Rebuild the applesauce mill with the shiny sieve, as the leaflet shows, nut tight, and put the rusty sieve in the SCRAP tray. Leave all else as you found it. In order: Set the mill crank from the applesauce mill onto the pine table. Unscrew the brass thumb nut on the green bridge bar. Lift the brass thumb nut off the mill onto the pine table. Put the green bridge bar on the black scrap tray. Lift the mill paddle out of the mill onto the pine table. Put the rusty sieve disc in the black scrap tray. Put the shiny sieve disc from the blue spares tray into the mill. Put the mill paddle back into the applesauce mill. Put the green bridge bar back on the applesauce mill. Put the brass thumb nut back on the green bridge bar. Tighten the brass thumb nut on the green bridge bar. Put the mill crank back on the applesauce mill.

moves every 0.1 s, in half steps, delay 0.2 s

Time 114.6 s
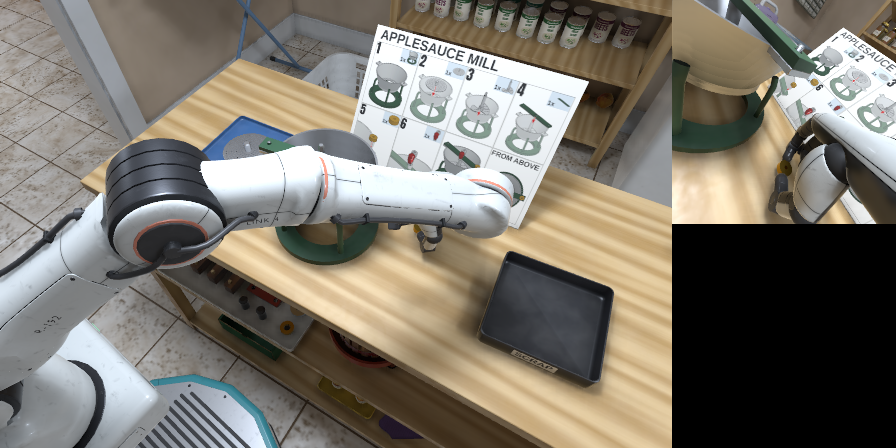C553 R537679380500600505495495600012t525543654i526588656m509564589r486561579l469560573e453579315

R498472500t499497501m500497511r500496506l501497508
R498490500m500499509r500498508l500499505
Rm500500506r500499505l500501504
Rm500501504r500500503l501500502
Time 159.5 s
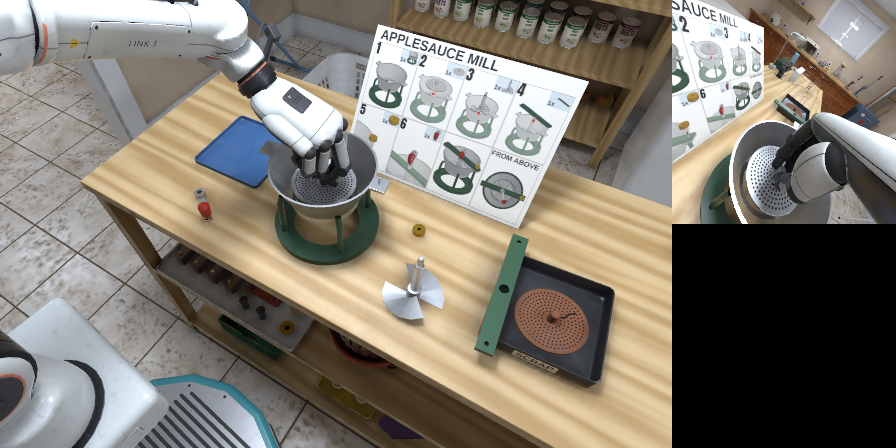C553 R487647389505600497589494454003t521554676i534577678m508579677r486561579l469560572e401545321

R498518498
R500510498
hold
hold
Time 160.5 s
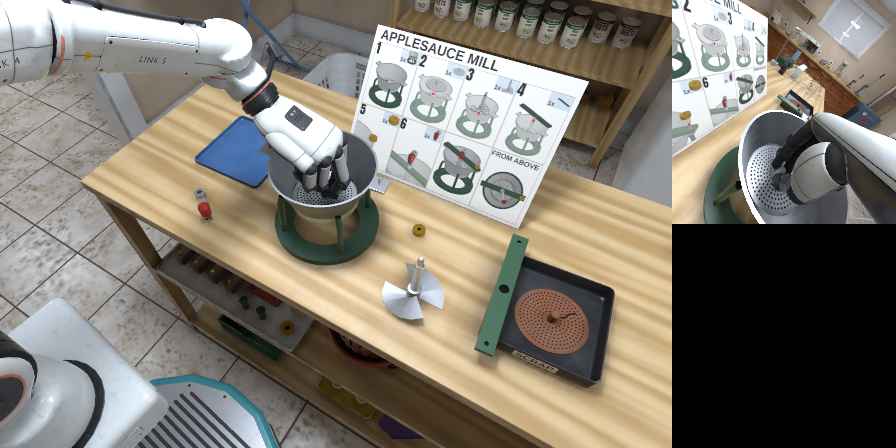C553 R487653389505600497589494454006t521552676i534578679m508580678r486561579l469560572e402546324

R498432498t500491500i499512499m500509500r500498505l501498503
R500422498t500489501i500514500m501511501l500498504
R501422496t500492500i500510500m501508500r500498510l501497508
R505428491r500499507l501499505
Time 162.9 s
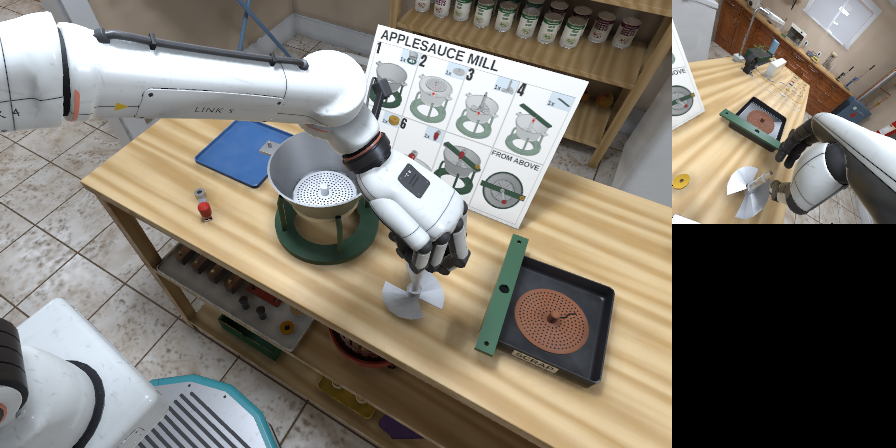C553 R526643342504600497584495446032t521540676i533593678m509593678r486557594l469555584e410543308

hold
R496498499
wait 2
R498500500
hold
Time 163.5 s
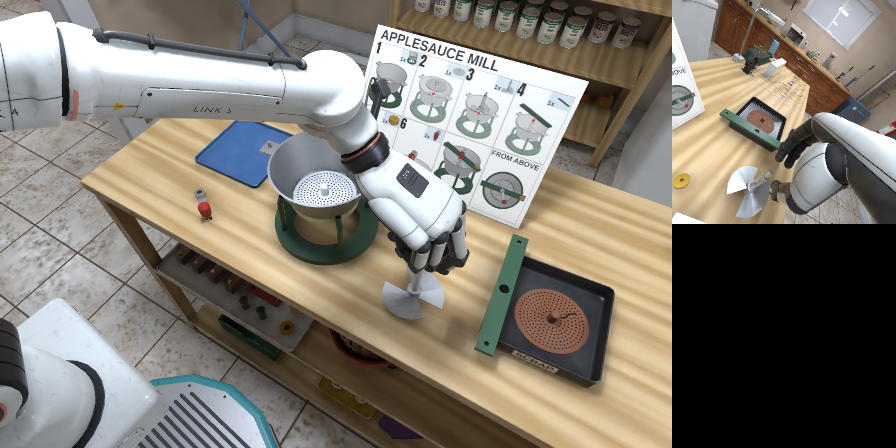C553 R526643342504600497584495446032t521540676i533593678m509593678r486557594l469555584e409543308

R498502500
R504512503500498500500
R509528507500496500500
R507546505
R504558503500498500500
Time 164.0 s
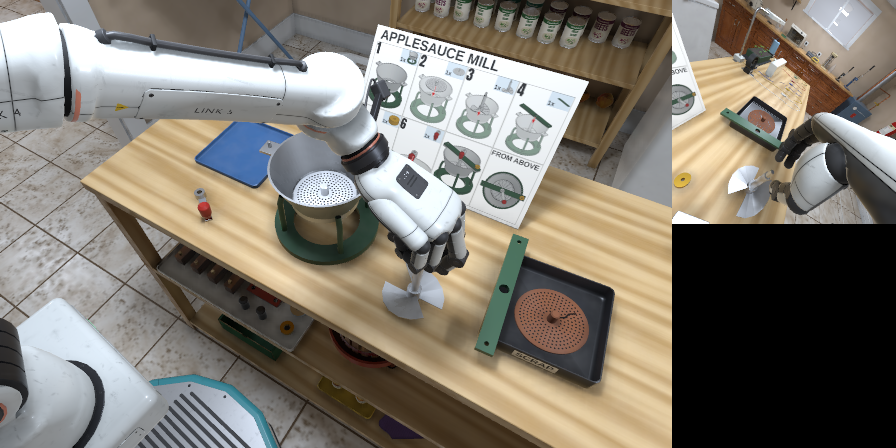C553 R526644343504600497584495446032t521540676i533593678m509593678r486557594l469555584e410544309

R500564500
R498560500
R496548497500500498500
R498534498
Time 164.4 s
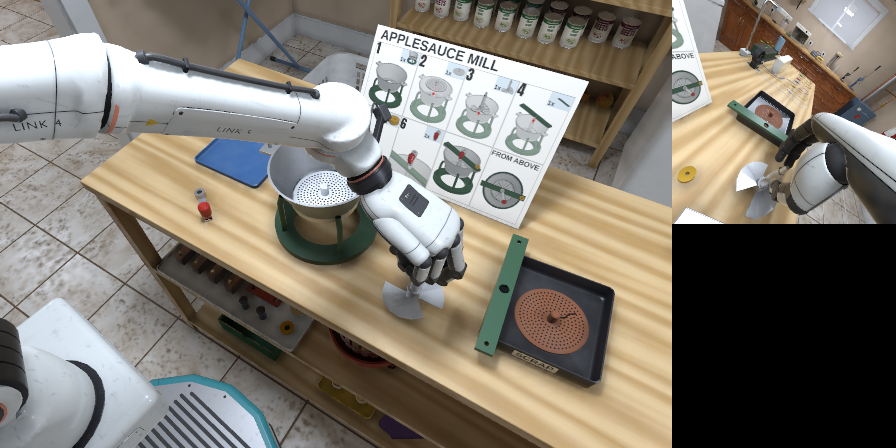C553 R527657344504600497585495448032t521540676i533593678m509593678r486557594l469555584e415546312

R500514500
R498504500
hold
hold
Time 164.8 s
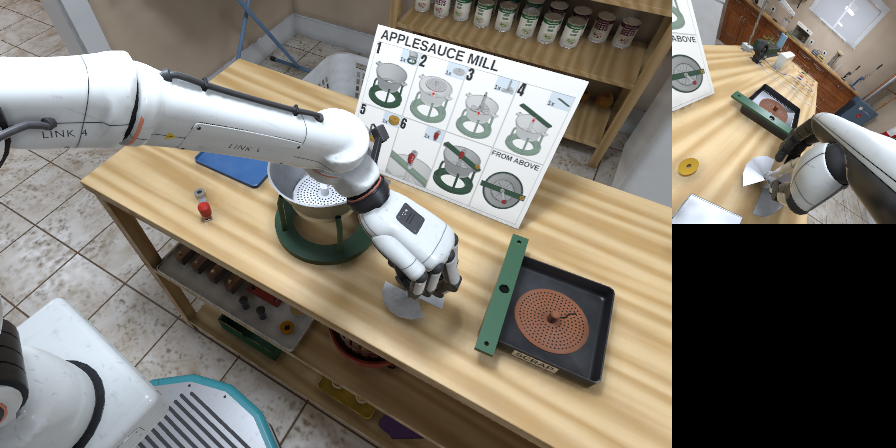C553 R527665344504600497585495448032t521540676i533593678m509593678r486557594l469555584e418548313

Rt500501500i500497500m500497500
Rt500504500i500495500m500495500
Ri500495500m500495500
Rt500503501i500495500m500495500
Rt500503501i500495500m500495500
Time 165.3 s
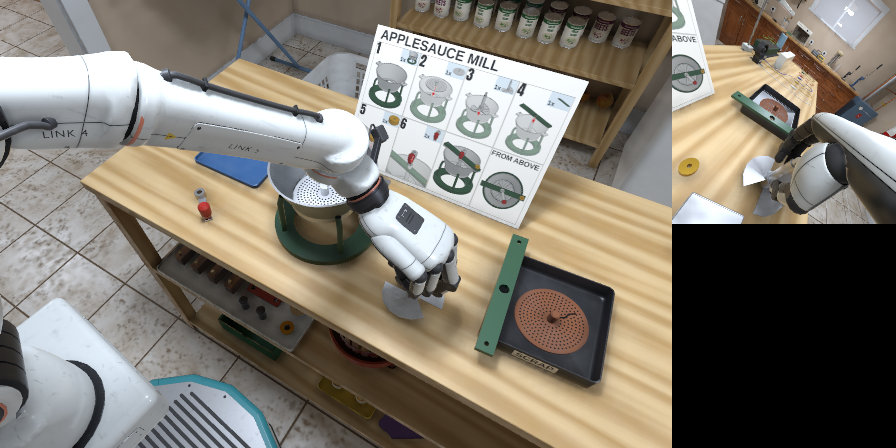C553 R527665344504600497585495448028t521541676i533590678m509590678r486557594l469555584e418548313

Rt500504500i500495500m500495500
Rt500506500i500494500m500495500
Rt500506500i500494500m500495500
Rt500505500i500494500m500495500
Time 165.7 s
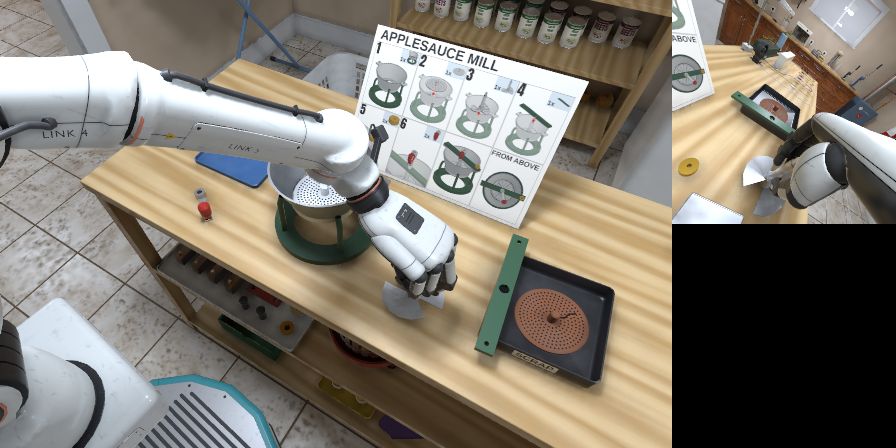C553 R527665344504600497585495448017t521545677i533584678m509584678r486557594l469555584e418548313

Rt500506500i500494500m500499500
Rt500505499i500497499m500498499
Rt501513495i499495497m500494496r500501497l501501497
Rt502517494i498493497m499491496r500500496l501501496
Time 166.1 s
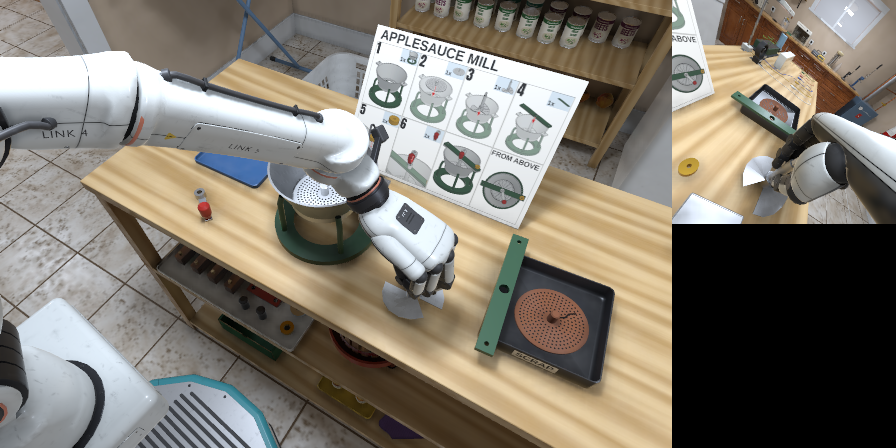C553 R527665344504600497585495448008t521550677i534578679m509580679r486557594l469555584e418548313

Ri498493497r500500496
R498492498i498492497m499491496r500500496l501501496
R498472498t501515495r500500496
R498448498r500501496l501501497
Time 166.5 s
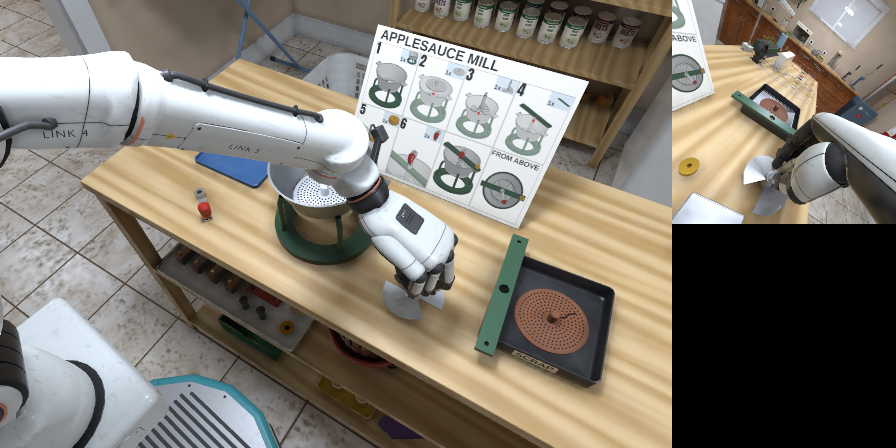C553 R527665344504600497585495448004t522553676i534577678m508579678r486557590l470556581e418548314

R498420500t501517494i498492497m500490496r500501496l500501497
R498398502t501516495i498493498m500491496r500501496l500501497
R495388503t501518494i498492497m500490495r499501496l500501497
R493388507t501520493i498491497m500489495r499501497l500501497
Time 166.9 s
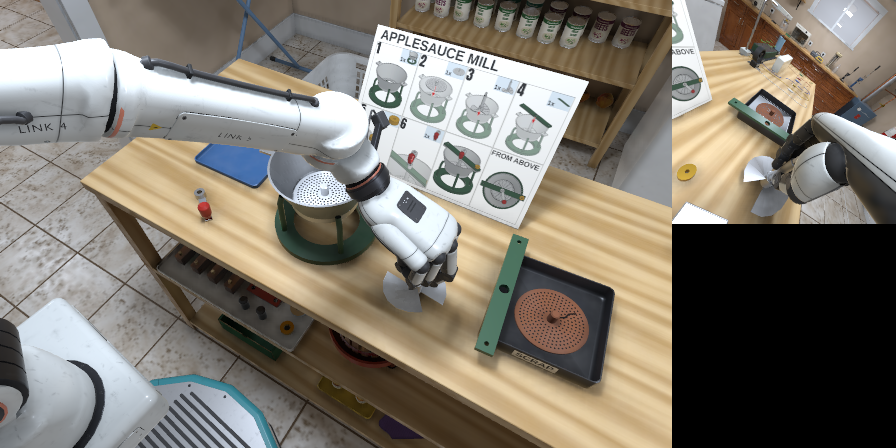C553 R527655344505600497585495448003t522553676i534576678m508579678r486558585l470558577e414546311

R488392514t501521492i497490496m500488494r499501497
R480390521r500502498
R469400532500498500500l500500499
R459406544500496500500
